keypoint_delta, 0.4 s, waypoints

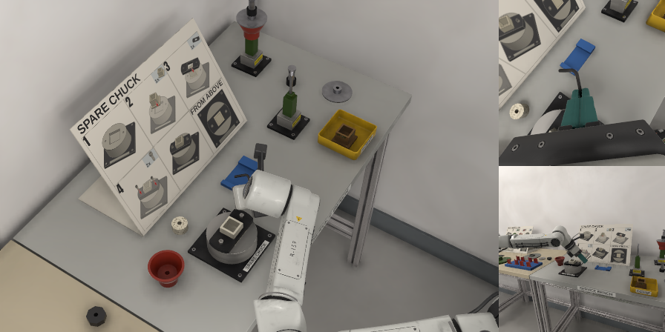R 9 1238 941, -11 80 59, 98 -1 20, 4. Base. Camera 1320, 0 77 64, 100 0 0

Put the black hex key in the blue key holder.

R515489594458508459445525440 B500500500
